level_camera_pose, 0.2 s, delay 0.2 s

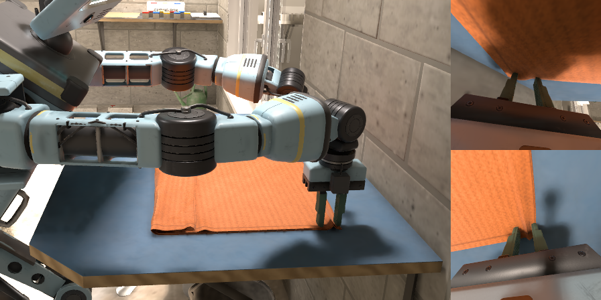R 222 488 926, 0 100 1, 99 0 13, 25. L 275 485 1466, 42 79 45, -73 0 68, 34. Base. Camera 1302, 1 35 94, 100 -3 0
R555622481500600501599500513025 L569621616542579545427500568034 B500500500

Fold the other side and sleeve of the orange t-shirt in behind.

R555623481500600501599500513015 L568622618542579545427500568015
